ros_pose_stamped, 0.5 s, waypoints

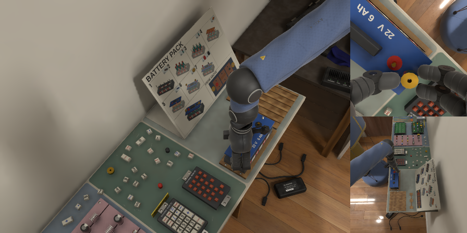R 575 -213 94, 0 0 -100, -80 60 0, 23, tips 0 -23 158, 15 22 160, -15 22 160. Base. Camera 263 183 1092, 47 -28 -83, -62 -78 -9
pose: {position: {x: 0.5747, y: -0.2128, z: 0.0940}, orientation: {x: -0.450, y: 0.893, z: -0.001, w: 0.001}}
gripper: {position: 0.0228}
thumb: {thumb_x: 0.0000, thumb_y: -0.0234, thumb_z: 0.1584}
index: {index_x: 0.0152, index_y: 0.0219, index_z: 0.1598}
middle: {middle_x: -0.0152, middle_y: 0.0218, middle_z: 0.1599}
base: {forward: 0.0000, left: 0.0000, turn_left: 0.000}

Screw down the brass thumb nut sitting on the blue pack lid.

pose: {position: {x: 0.5751, y: -0.2108, z: 0.0929}, orientation: {x: -0.775, y: 0.632, z: 0.001, w: 0.002}}
gripper: {position: 0.0231}
thumb: {thumb_x: 0.0000, thumb_y: -0.0233, thumb_z: 0.1584}
index: {index_x: 0.0152, index_y: 0.0214, index_z: 0.1597}
middle: {middle_x: -0.0152, middle_y: 0.0215, middle_z: 0.1602}
base: {forward: 0.0000, left: 0.0001, turn_left: 0.000}
